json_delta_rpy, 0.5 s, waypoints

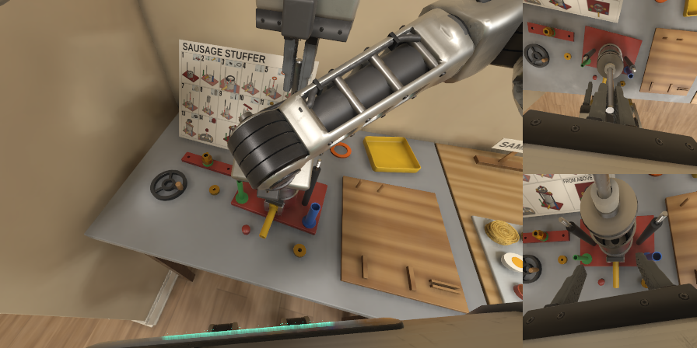R 348 -47 195, 47 -13 -88, -25 -97 1, 78. L 411 -79 354, 0 0 -100, -44 -90 0, 12. Base. Head -4 54. Camera 114 -5 528, 59 -4 -81, -7 -100 0

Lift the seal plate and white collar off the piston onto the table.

{"right": {"position": {"x": -50.6, "y": 46.0, "z": -11.7}, "rotation": {"roll": 3.9, "pitch": 13.1, "yaw": 39.4}, "grip": 0.45}, "left": {"position": {"x": -17.5, "y": 41.4, "z": 24.4}, "rotation": {"roll": 0.0, "pitch": -0.4, "yaw": 1.2}, "grip": 0.00}, "base": {"forward": -0.1, "left": 0.0, "turn_left": 0.0}}
